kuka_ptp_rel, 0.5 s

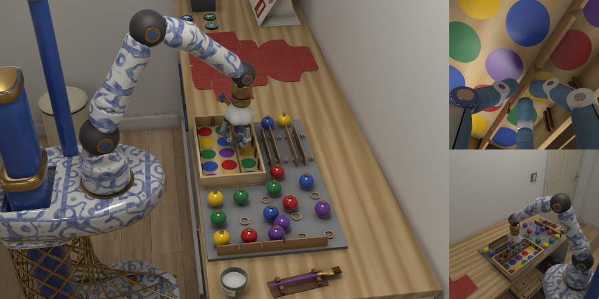R joints -20 24 -7 108 5 51 10, 465 112 63, -6 1 -100, 100 0 -6, 13, tips 0 -16 147, 11 8 146, -11 8 146. Torso joints 499. Base. Camera 254 -1313 1191, 9 77 -63, 99 -12 0

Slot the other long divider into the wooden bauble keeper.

PTP_REL {A1 4.41, A2 -4.86, A3 -5.05, A4 -0.49, A5 0.04, A6 5.13, A7 5.07}
GRIP(30.7)
SET_thumb({thumb_x 0.0, thumb_y -3.4, thumb_z 0.0})
SET_index({index_x 2.6, index_y 1.1, index_z 0.0})
SET_middle({middle_x -3.2, middle_y 1.1, middle_z 0.0})
